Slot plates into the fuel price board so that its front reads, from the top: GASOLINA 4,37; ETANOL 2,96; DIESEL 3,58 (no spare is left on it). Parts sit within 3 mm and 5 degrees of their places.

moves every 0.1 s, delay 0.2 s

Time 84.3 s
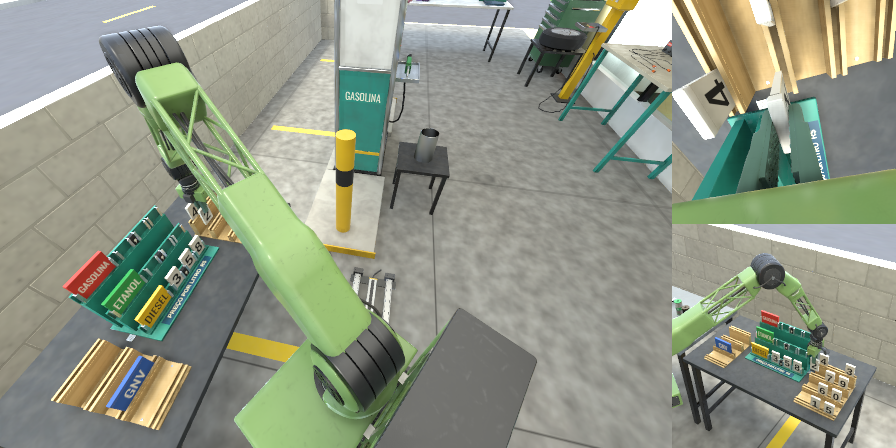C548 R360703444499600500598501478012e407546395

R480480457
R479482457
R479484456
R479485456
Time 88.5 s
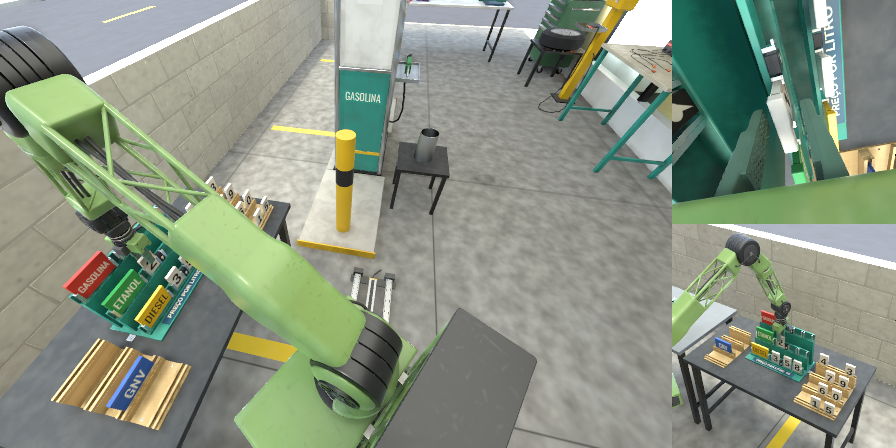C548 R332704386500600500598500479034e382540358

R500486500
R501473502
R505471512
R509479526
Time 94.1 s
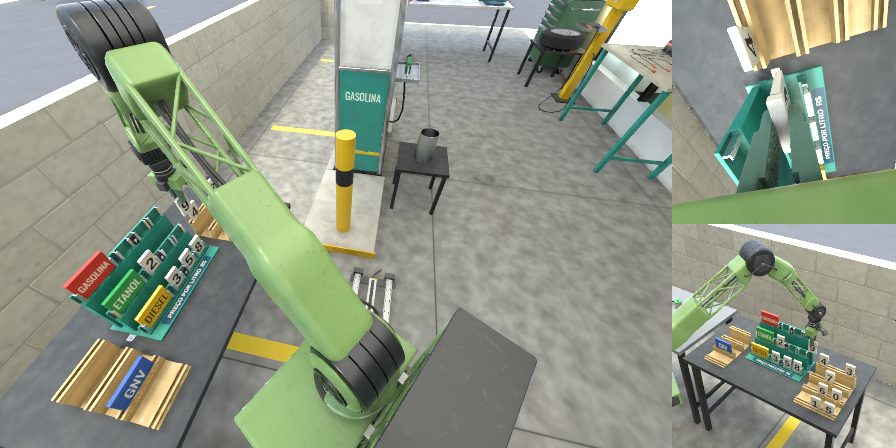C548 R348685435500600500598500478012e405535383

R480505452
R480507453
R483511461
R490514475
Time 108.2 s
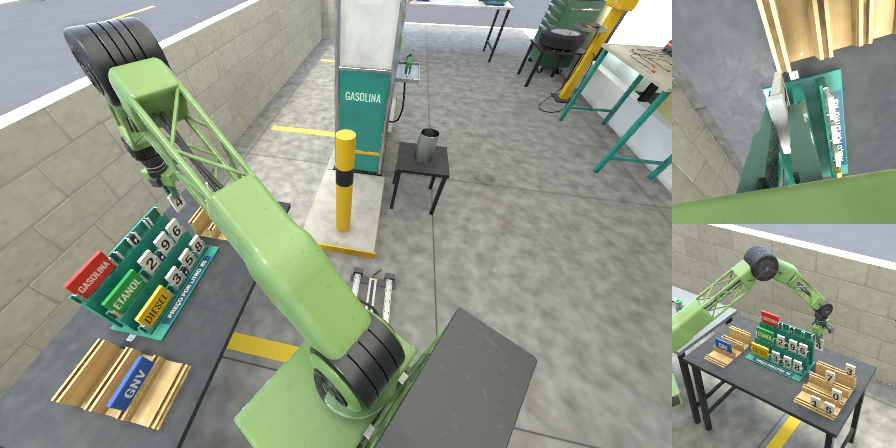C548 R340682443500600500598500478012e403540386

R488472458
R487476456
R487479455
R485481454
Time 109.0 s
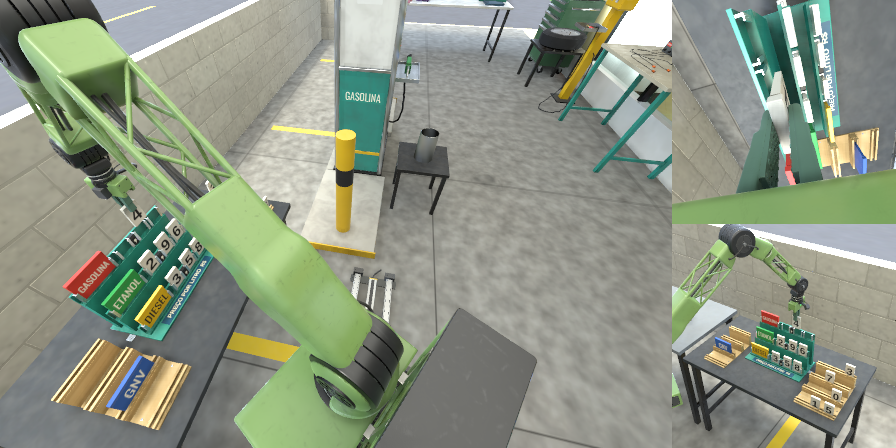C548 R328663404500600500598500478012e399521358

R477512466
R482519480
R489519492
R495512499
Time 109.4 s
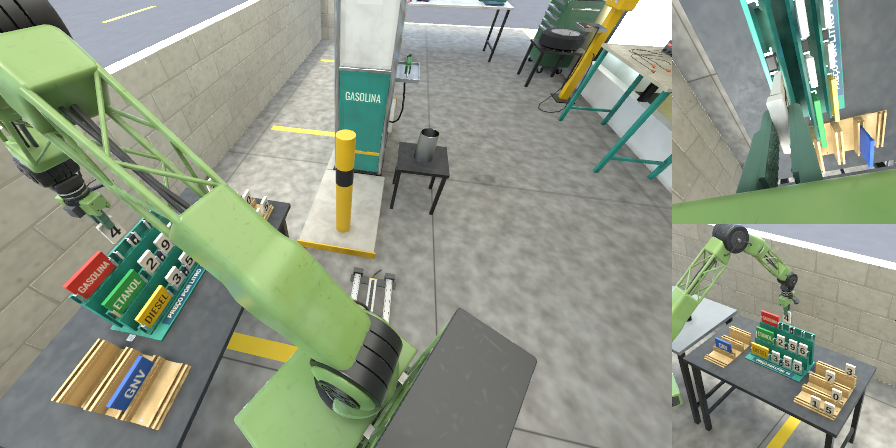C548 R319667389500600500598500478012e393523350

R498504500
hold
hold
R500501500
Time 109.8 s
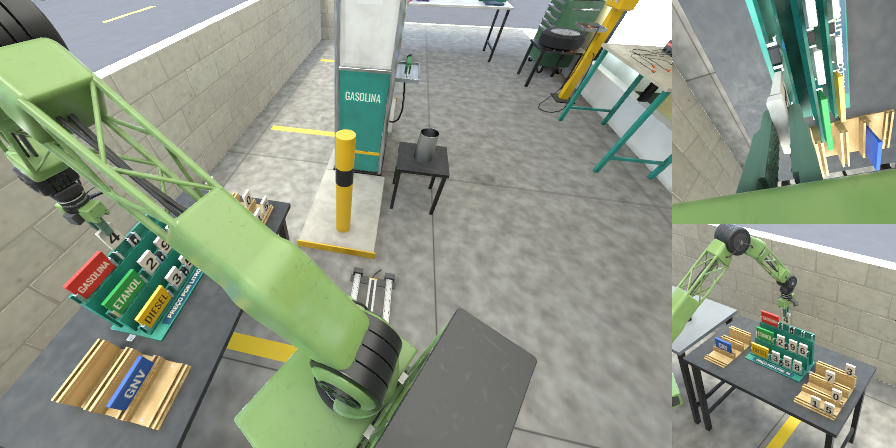C548 R317670389500600500598500478012e390526351

R500502501500499500500
R500505501
R500508500
R500512500
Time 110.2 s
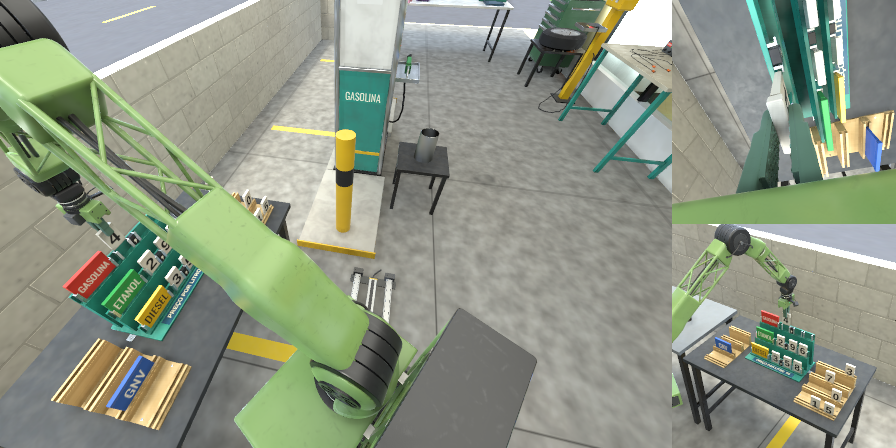C548 R317671389500600500598500479012e390526351

R500516500
R500519500
R500518500
R500513500
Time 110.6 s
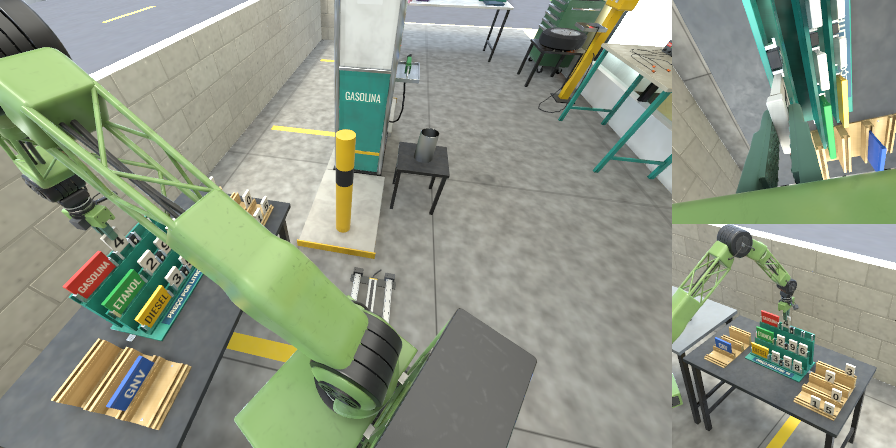C548 R317678389500600500598500479012e387530352

R500508500
R500503500
hold
R500500500
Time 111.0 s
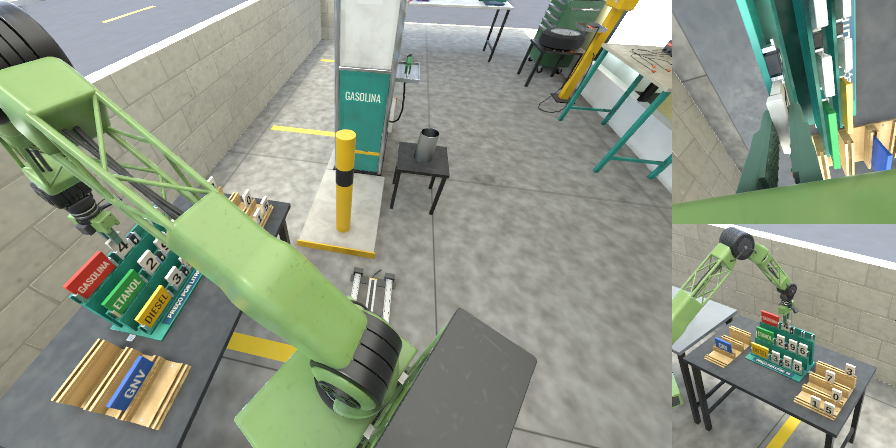C548 R317682389500600500598500479012e386533353

hold
R500500500500500500522
hold
hold
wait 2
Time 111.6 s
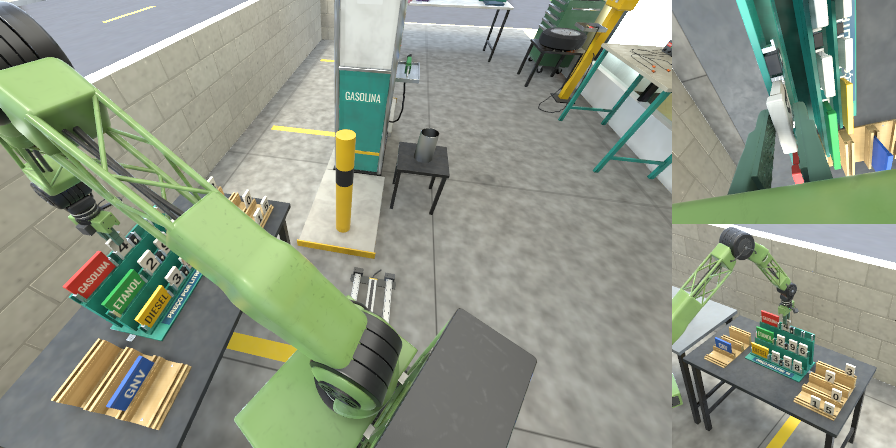C548 R317682389500600500598500479033e386533353

hold
hold
hold
hold
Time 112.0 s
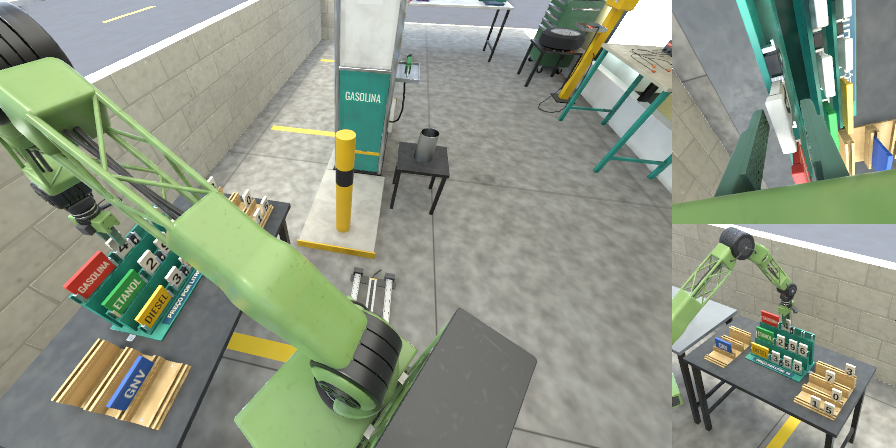C548 R317682389500600500598500479034e386533353

R500486500
R501473502
R505473513
R508483527
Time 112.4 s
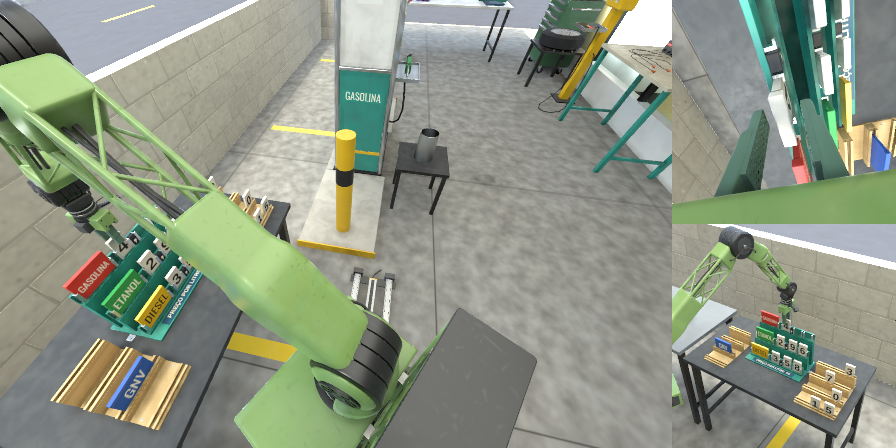C548 R317676390500600500598500479034e388529352

R512494540
R515500546
R516505550
R515507551
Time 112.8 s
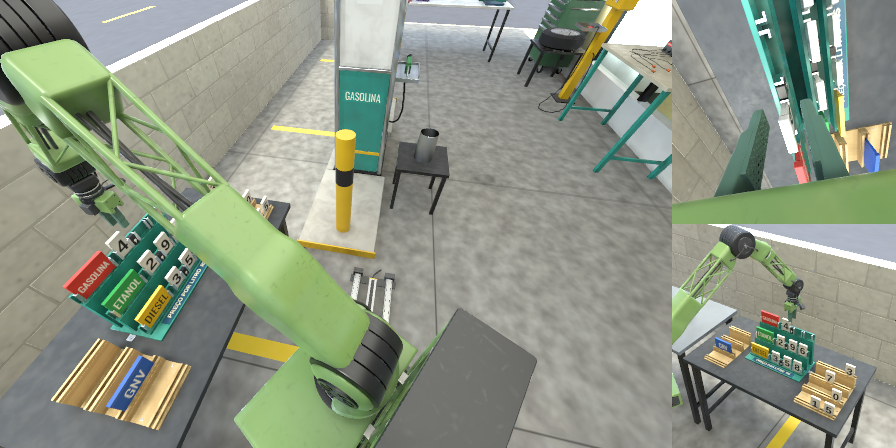C548 R322672405500600500598500479034e393529361

R516508550
R516510549
R515511549
R516511549
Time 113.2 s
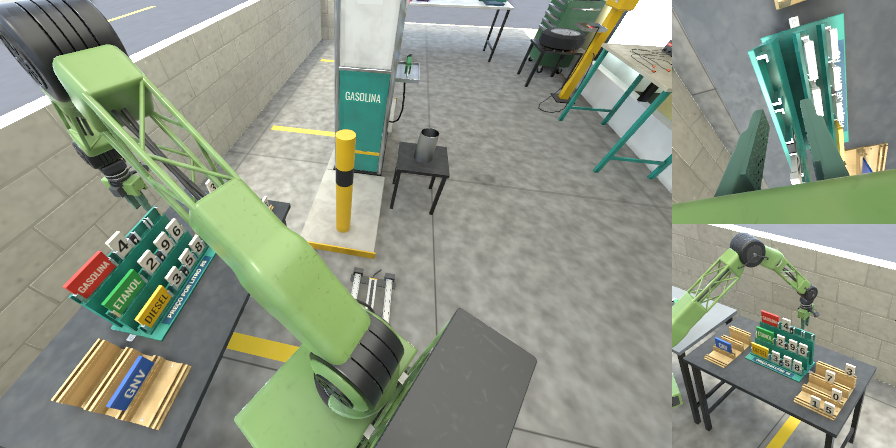C548 R330675427500600499598500479034e398535375

R515512549
R515513549
R515514548
R515514548500501500500
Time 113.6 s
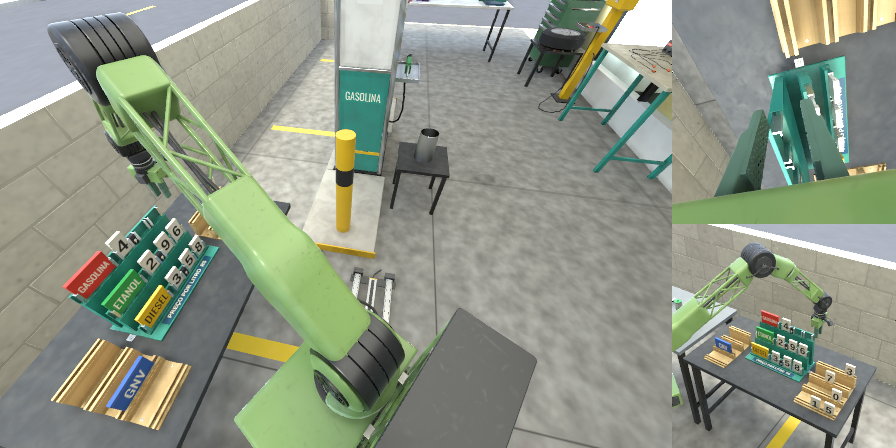C548 R337681449500600499598500479034e402544388

R515515548
R516517548
R515518548
R515518547
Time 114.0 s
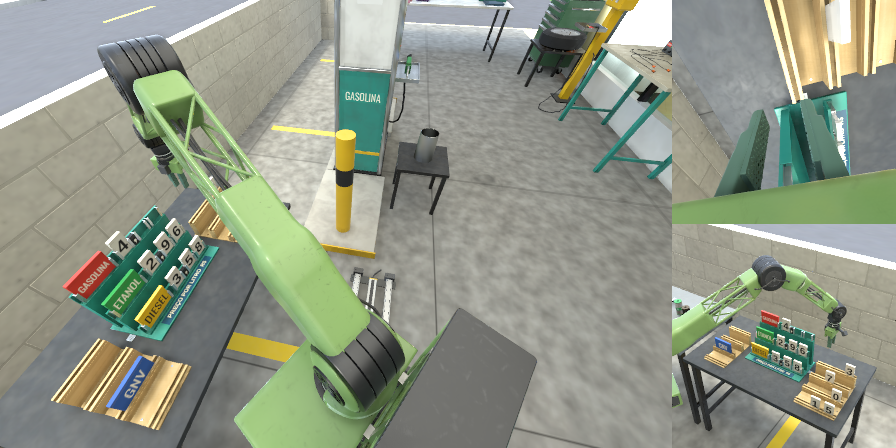C548 R344687471500600499598500478034e406556402

R514520546
R514523544
R511528536
R508532525
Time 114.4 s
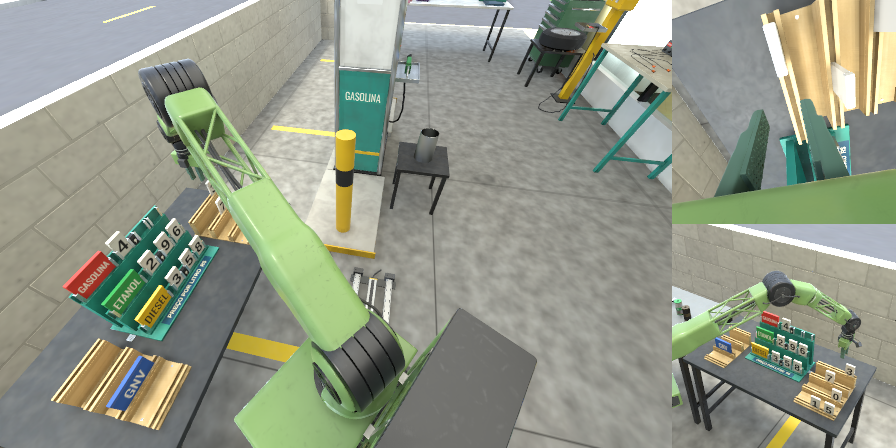C548 R350696491500600499598499478034e410571415

R504532512
R501528504
R500516500
R500506500
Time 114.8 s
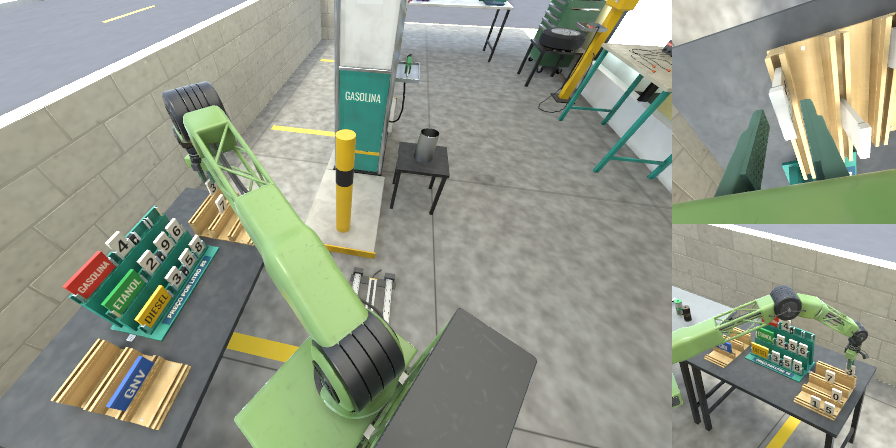C548 R353710498500600499598500478034e411584420

hold
R500500500
R500499500500500500473
hold
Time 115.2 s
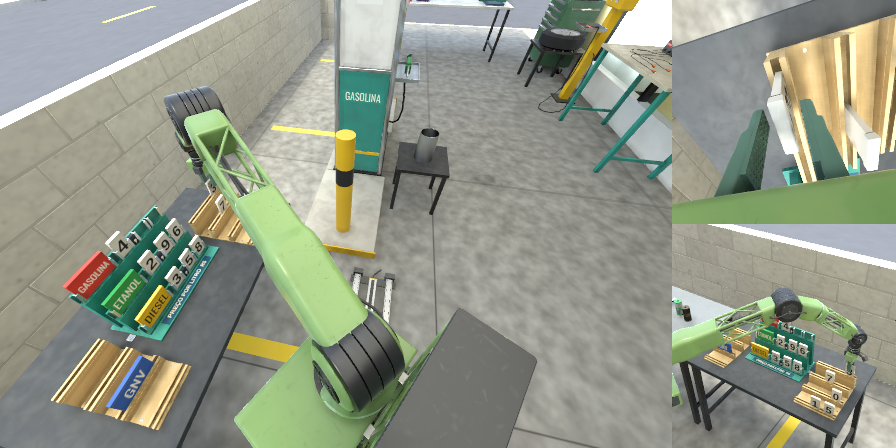C548 R353711498500600499598500478034e411585421

hold
hold
hold
hold
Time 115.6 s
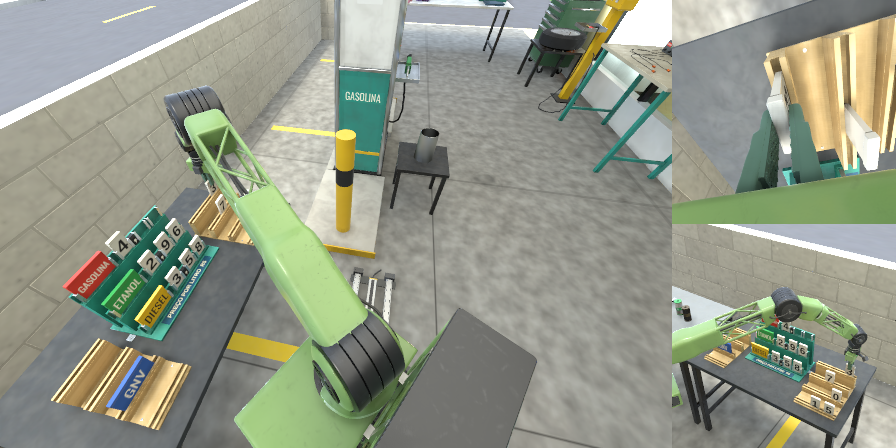C548 R353711498500600499598500478012e411585421

R500498499
R499486498
R498473495
R496466483
R493465470
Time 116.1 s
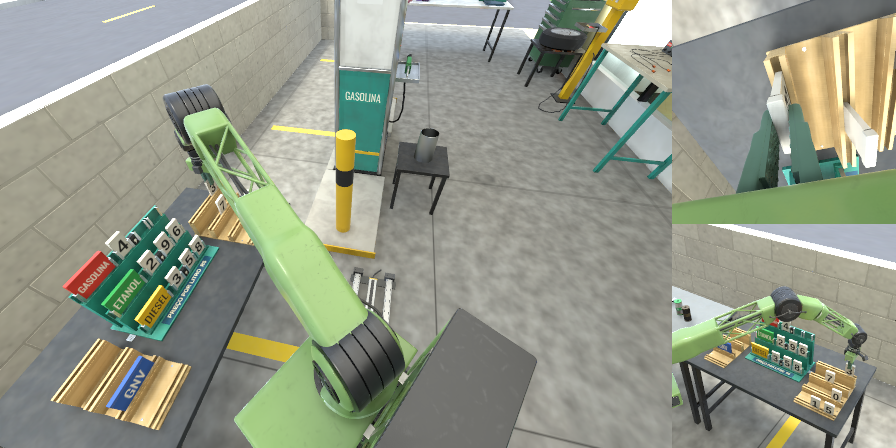C548 R352707497500600499598500478012e411580419

R491466462
R490469459500500500500
R490473457
R489474456
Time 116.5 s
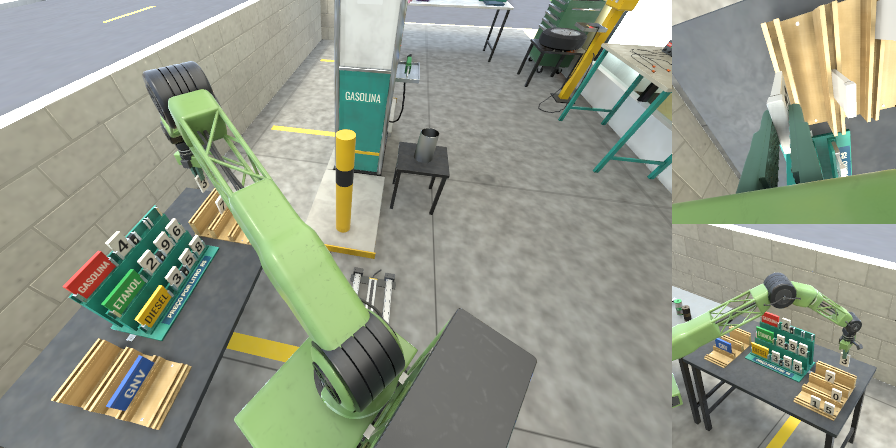C548 R349692484500600500598500478012e409561408

R489475456
R488476456
R487476455
R487477455
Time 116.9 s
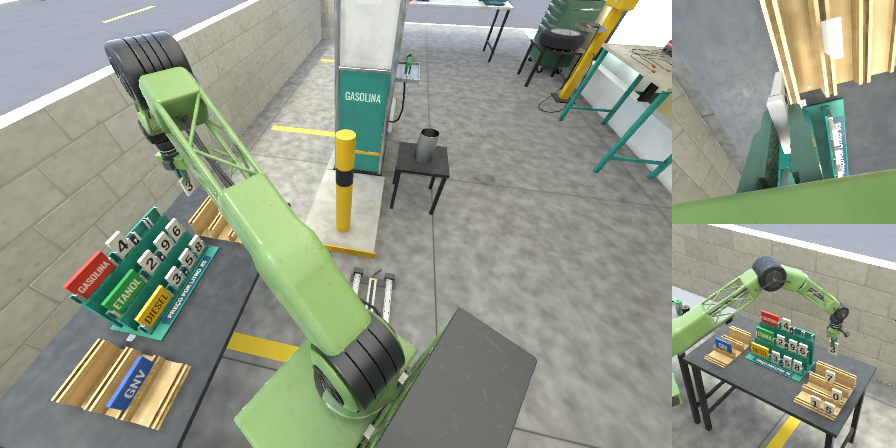C548 R344681464500600500598500478012e407546395

R487479454
R487481454
R485482454
R484483453
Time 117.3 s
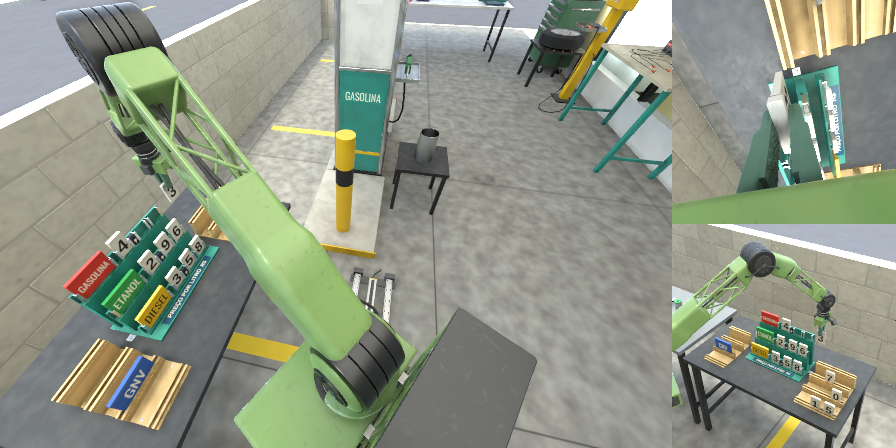C548 R338671444500600500598500478012e405534382

R483486453
R482490454
R480497457
R479506463
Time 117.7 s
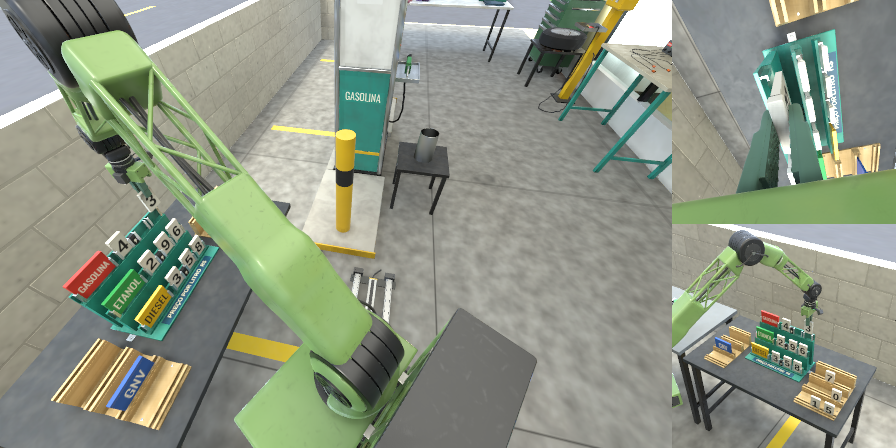C548 R331665423500600500598500478012e401526368

R482514478
R488517491
R495512498
hold
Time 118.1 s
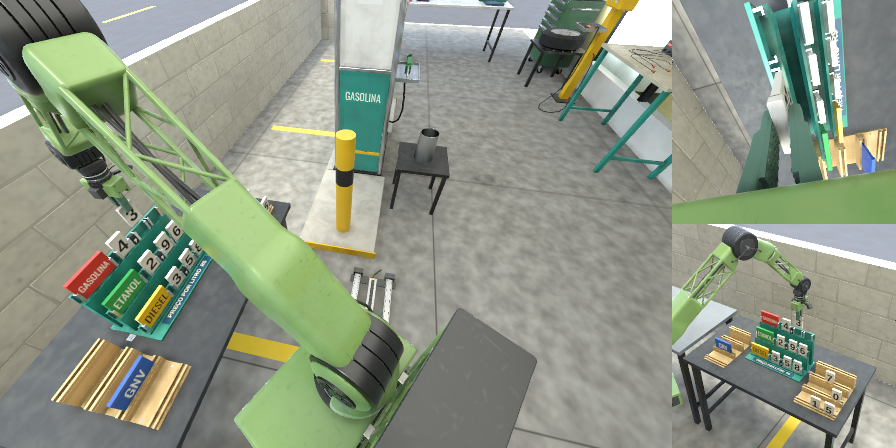C548 R322668410500600500598500478012e395529363

hold
hold
R500501501
R500502501500499500500
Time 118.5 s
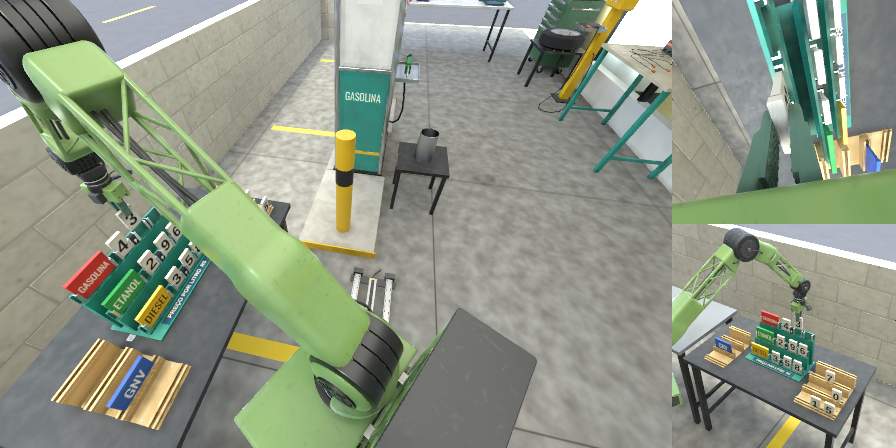C548 R322670410500600500598500478012e394530363

R500505501
R500508501
R500512500
R500516500
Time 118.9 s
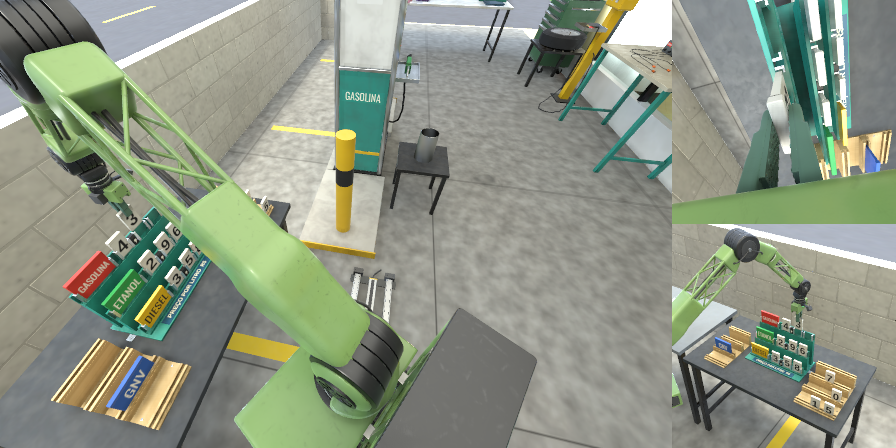C548 R322672410500600500598500479012e394531364

R500519500
R500518500
R500513500
R500508500
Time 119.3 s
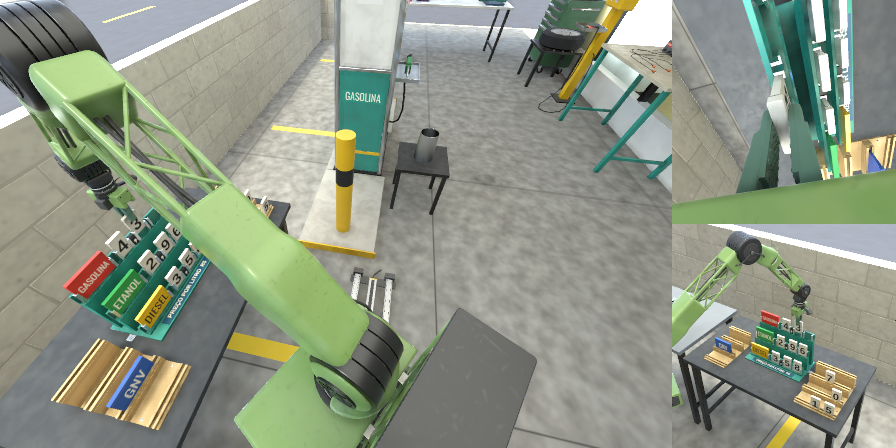C548 R322679410500600499598500479012e391535365

hold
hold
R500500500
hold
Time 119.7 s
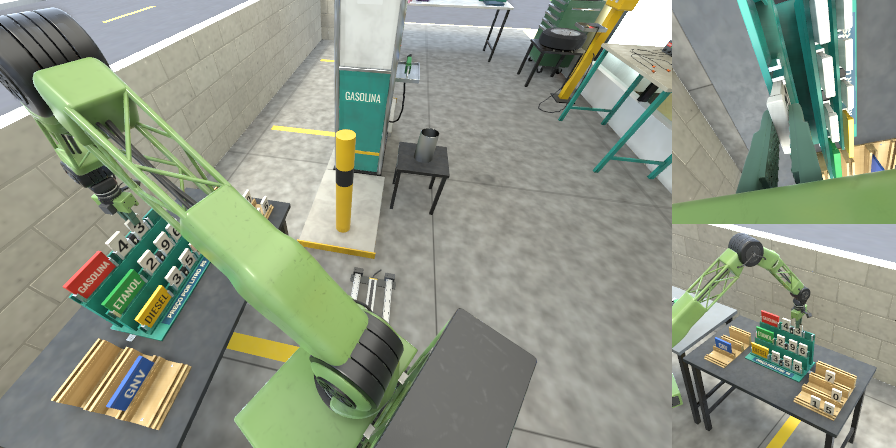C548 R322682410500600500598500479012e390536366

R500500500500500500522
hold
hold
hold
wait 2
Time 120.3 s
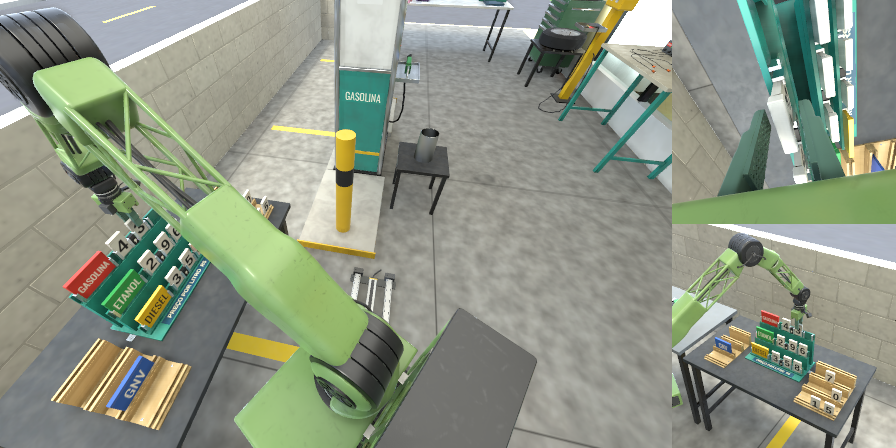C548 R322682410500600500598500479034e390536366

hold
hold
hold
R500485500
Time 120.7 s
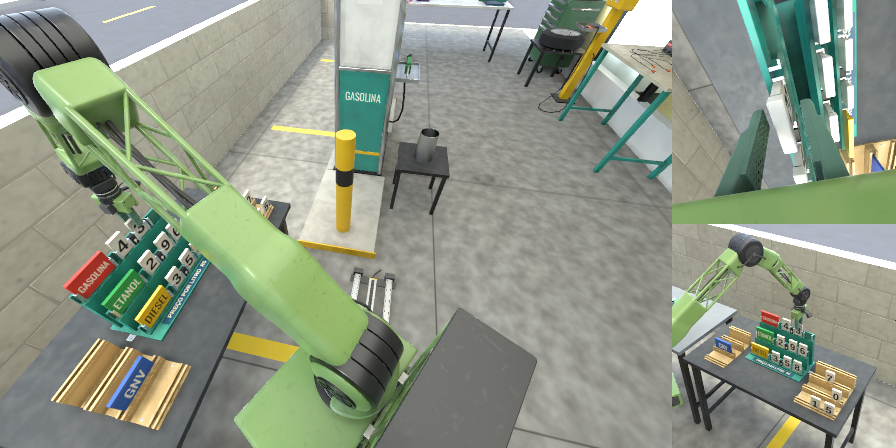C548 R322682410500600500598500479034e390536366

R502472502
R510473511
R517484524
R525497536
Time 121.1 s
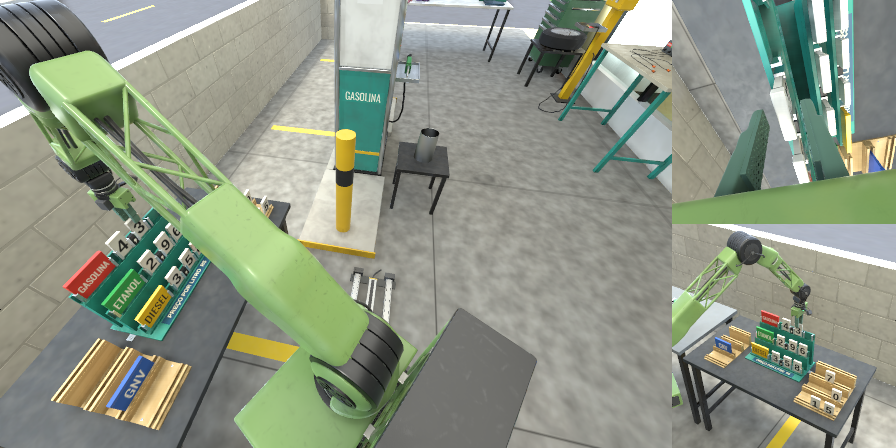C548 R322674411500600500598500479034e394531365

R530505541
R532512543
R532516543
R531517542
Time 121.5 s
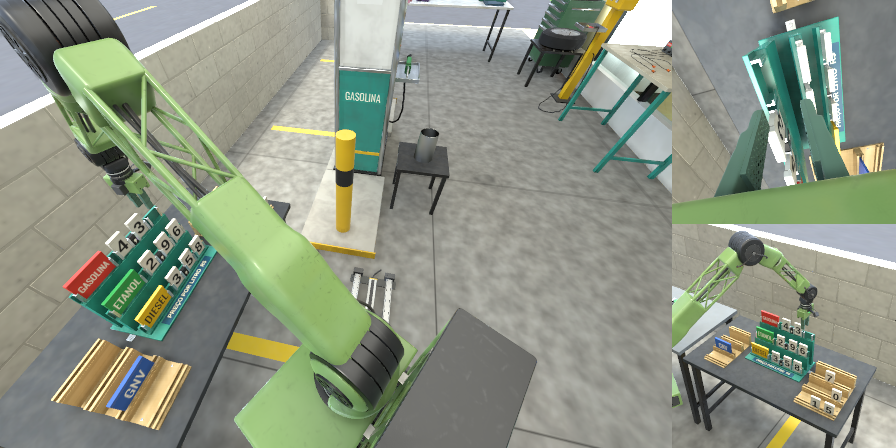C548 R334673427500600499598500479034e402532376

R530518542
R530521541
R530524540501501500500
R529525539
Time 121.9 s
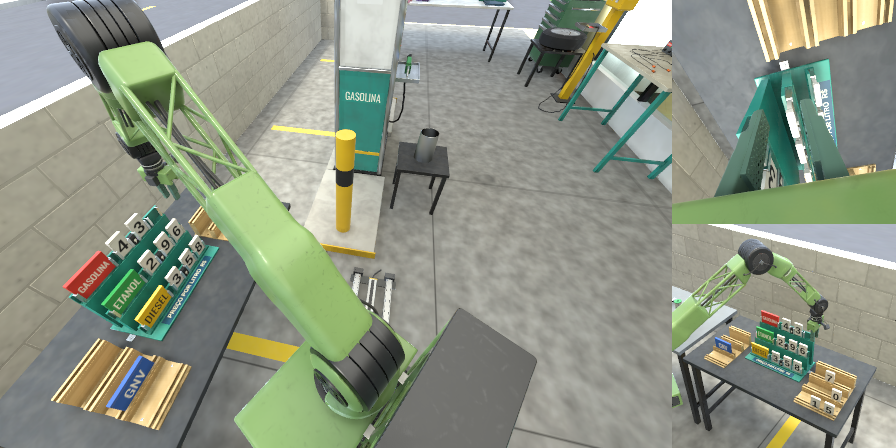C548 R348681446500600499598500479034e408538390

R528527538
R527530537
R525534534
R519540527
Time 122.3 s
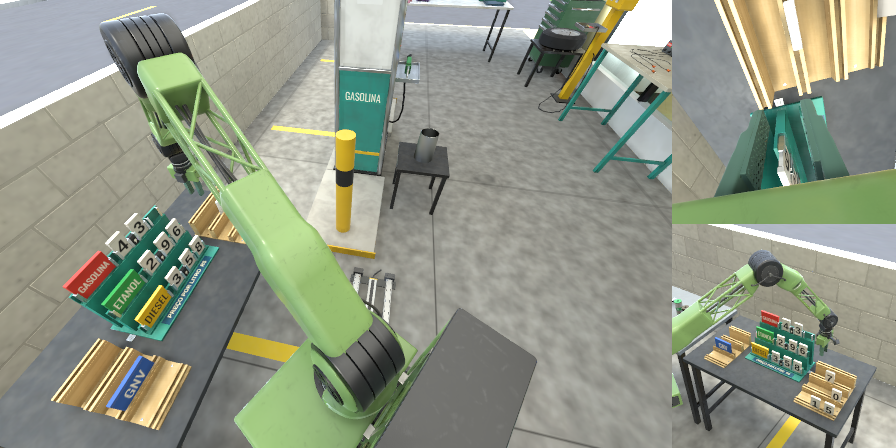C548 R361693463500600500598500478034e414548403

R513545518
R507541509
R502531502
R500517500
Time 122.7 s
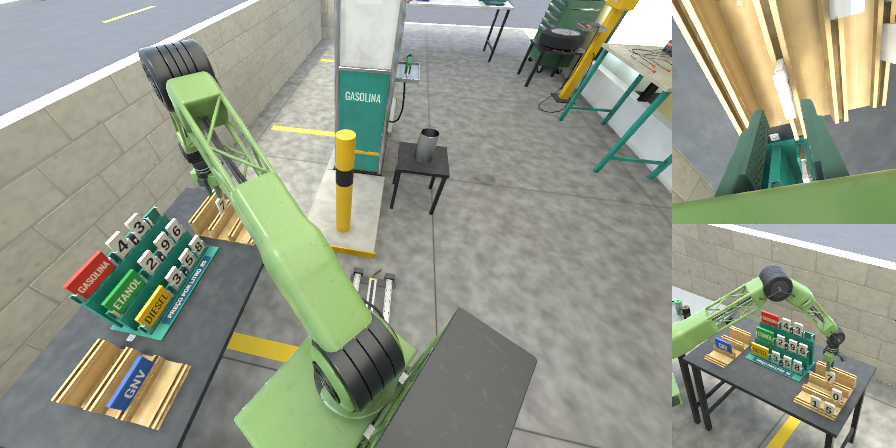C548 R369711473500600499598500478034e415562413

hold
hold
R500499499
R500500499500500500473
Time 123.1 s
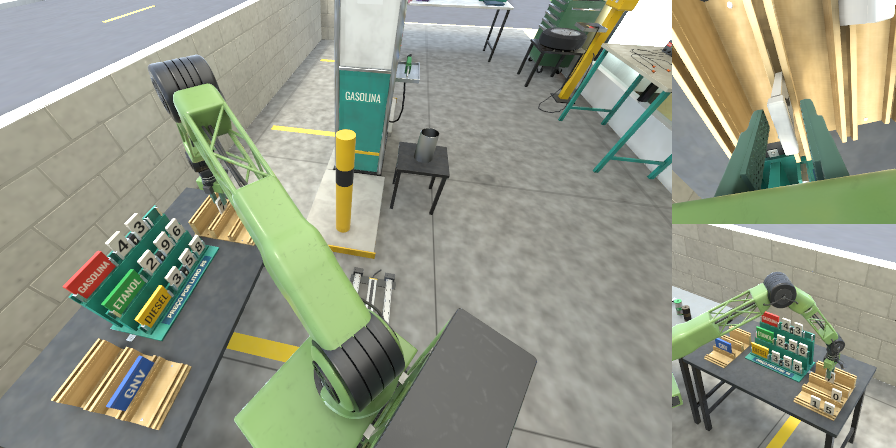C548 R369718473500600500598500478034e414565414

R500500500
hold
hold
hold
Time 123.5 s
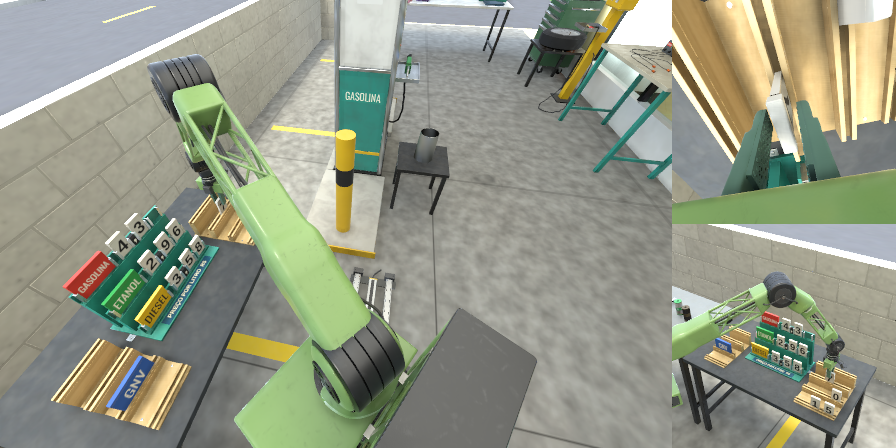C548 R369718473500600500598500478014e414565414

hold
R500498500
R499486499
R497472497
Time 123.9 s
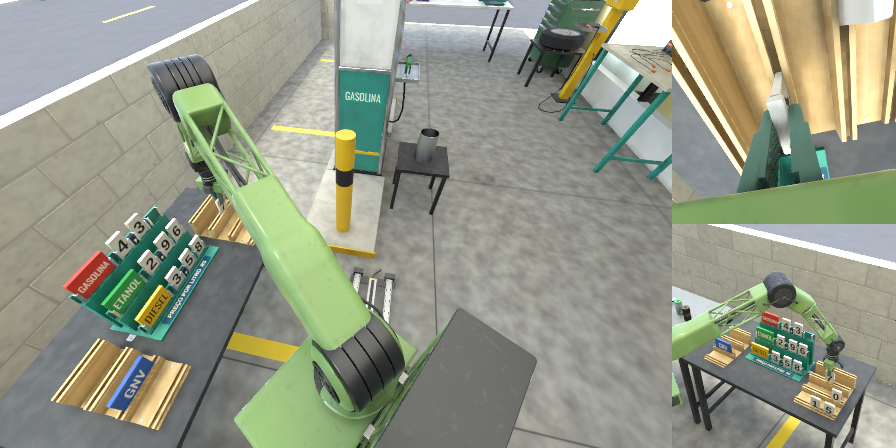C548 R369717473500600500598500478012e414565414

R490461489
R483459482
R478460476
R476462474
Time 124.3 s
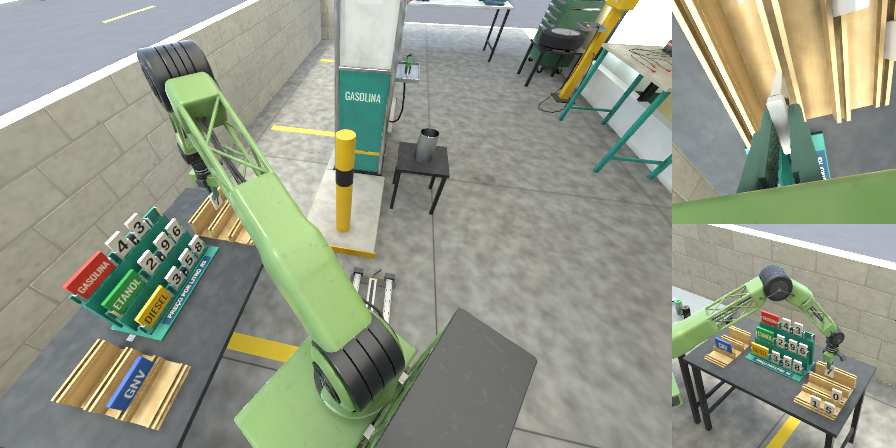C548 R365702469500600500598500478012e414554407

R474463472
R473465472
R473466471499500500500
R472468470
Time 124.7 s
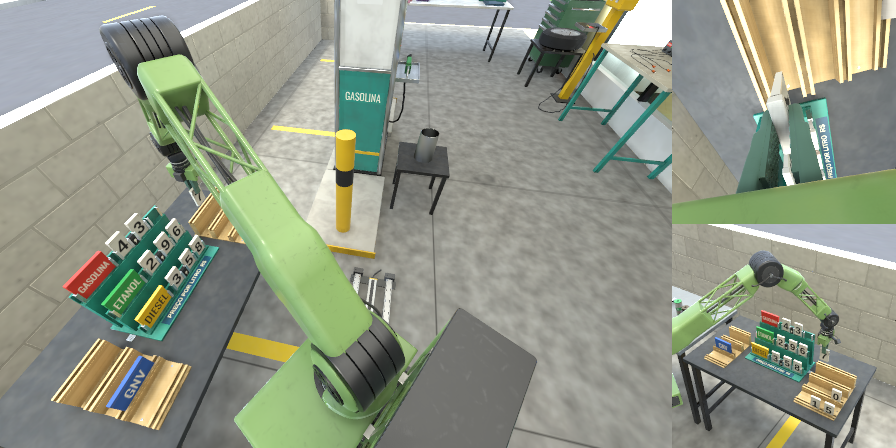C548 R353686457500600500598500478012e410542395

R471469469
R470470469
R470473468
R469477467
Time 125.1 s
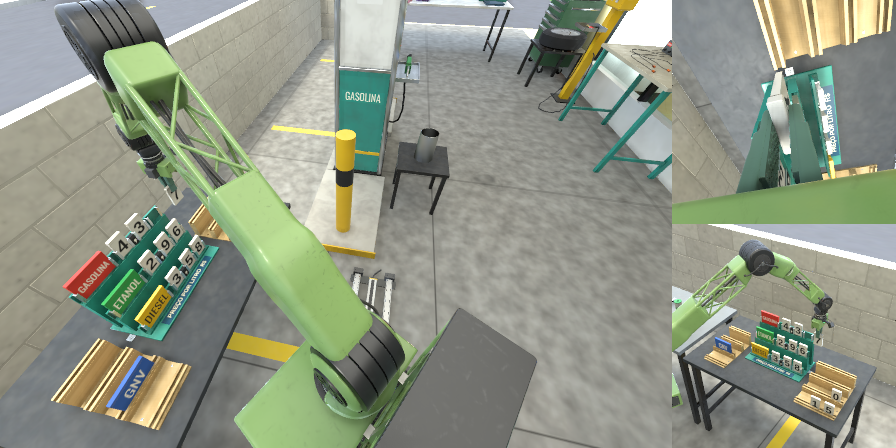C548 R340672443500600500598500478012e406534383

R470486467
R474497471
R483510482
R492517492
